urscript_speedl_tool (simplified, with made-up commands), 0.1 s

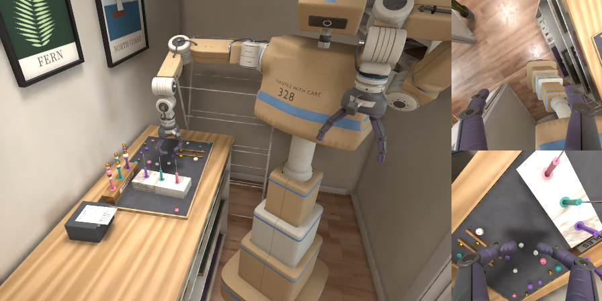R -219 690 1031, 0 100 0, -81 1 -59, 29, tips 0 -23 130, 0 22 131. L 314 350 577, 0 100 0, -77 0 64, 126, tips 0 75 146, 0 -74 147. Base. Camera 806, 2 54 84, 100 -4 0

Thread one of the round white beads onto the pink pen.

right: speedl(in_tool([-0.166, -0.035, 0.183, 0.00, 0.00, 0.00]), a=5)
right: rq_move(198)
right: set_thumb([0.000, 0.000, 0.000])
right: set_index([0.000, 0.000, 0.000])
left: speedl(in_tool([0.000, 0.000, 0.000, 0.00, 0.00, 0.00]), a=5)
left: rq_move(0)
left: set_thumb([0.000, 0.000, 0.000])
left: set_index([0.000, 0.000, 0.000])
set_base([0.000, 0.000, 0.00])
